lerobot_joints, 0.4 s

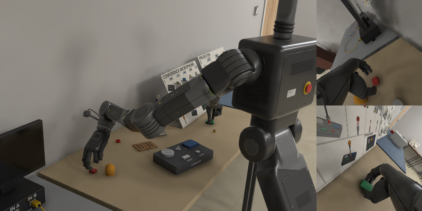R joints 66 33 -105 70 -140 71 -59, 531 -309 16, 0 0 -100, 51 -86 0, 23, tips 15 25 124, 24 62 126, 7 63 126, -10 40 66, -21 39 59. L joints 40 36 -43 60 22 -101 125, 458 472 41, 0 0 -100, 43 -90 0, 42, tips 15 -18 124, 24 -75 125, 6 -75 125, -10 -40 66, -21 -39 60. Torso joints 375. Base. Camera -694 1148 799, 70 -62 -35, -65 -76 5
{"right_j1.pos": 65.5, "right_j2.pos": 32.8, "right_j3.pos": -105.4, "right_j4.pos": 69.6, "right_j5.pos": -140.1, "right_j6.pos": 70.8, "right_j7.pos": -59.4, "right_grip.pos": 24, "right_thumb_x.pos": 14.8, "right_thumb_y.pos": 24.6, "right_thumb_z.pos": 124.4, "right_index_x.pos": 23.9, "right_index_y.pos": 62.0, "right_index_z.pos": 125.6, "right_middle_x.pos": 6.5, "right_middle_y.pos": 62.5, "right_middle_z.pos": 125.6, "right_ring_x.pos": -9.5, "right_ring_y.pos": 40.1, "right_ring_z.pos": 65.6, "right_little_x.pos": -20.8, "right_little_y.pos": 39.0, "right_little_z.pos": 59.1, "left_j1.pos": 39.6, "left_j2.pos": 36.5, "left_j3.pos": -43.4, "left_j4.pos": 59.5, "left_j5.pos": 21.5, "left_j6.pos": -101.1, "left_j7.pos": 125.4, "left_grip.pos": 43, "left_thumb_x.pos": 15.2, "left_thumb_y.pos": -18.4, "left_thumb_z.pos": 124.4, "left_index_x.pos": 23.9, "left_index_y.pos": -75.0, "left_index_z.pos": 125.3, "left_middle_x.pos": 6.0, "left_middle_y.pos": -75.0, "left_middle_z.pos": 125.5, "left_ring_x.pos": -9.8, "left_ring_y.pos": -40.2, "left_ring_z.pos": 65.8, "left_little_x.pos": -21.4, "left_little_y.pos": -38.8, "left_little_z.pos": 59.7, "t1.pos": 375.0, "forward.pos": 0.0, "left.pos": 0.0, "turn_left.pos": 0.0}

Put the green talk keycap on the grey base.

{"right_j1.pos": 69.3, "right_j2.pos": 36.1, "right_j3.pos": -105.9, "right_j4.pos": 82.0, "right_j5.pos": -141.1, "right_j6.pos": 76.1, "right_j7.pos": -59.1, "right_grip.pos": 5, "right_thumb_x.pos": 17.2, "right_thumb_y.pos": 43.8, "right_thumb_z.pos": 119.2, "right_index_x.pos": 22.8, "right_index_y.pos": 55.7, "right_index_z.pos": 122.7, "right_middle_x.pos": 6.3, "right_middle_y.pos": 53.1, "right_middle_z.pos": 121.6, "right_ring_x.pos": -9.5, "right_ring_y.pos": 40.1, "right_ring_z.pos": 62.6, "right_little_x.pos": -19.9, "right_little_y.pos": 39.1, "right_little_z.pos": 55.6, "left_j1.pos": 39.6, "left_j2.pos": 36.5, "left_j3.pos": -43.3, "left_j4.pos": 59.6, "left_j5.pos": 21.5, "left_j6.pos": -101.1, "left_j7.pos": 125.4, "left_grip.pos": 43, "left_thumb_x.pos": 15.0, "left_thumb_y.pos": -18.6, "left_thumb_z.pos": 124.6, "left_index_x.pos": 23.8, "left_index_y.pos": -74.5, "left_index_z.pos": 125.0, "left_middle_x.pos": 5.9, "left_middle_y.pos": -74.3, "left_middle_z.pos": 125.1, "left_ring_x.pos": -10.6, "left_ring_y.pos": -40.2, "left_ring_z.pos": 66.0, "left_little_x.pos": -21.0, "left_little_y.pos": -38.6, "left_little_z.pos": 59.9, "t1.pos": 375.0, "forward.pos": 0.1, "left.pos": 0.0, "turn_left.pos": 0.0}
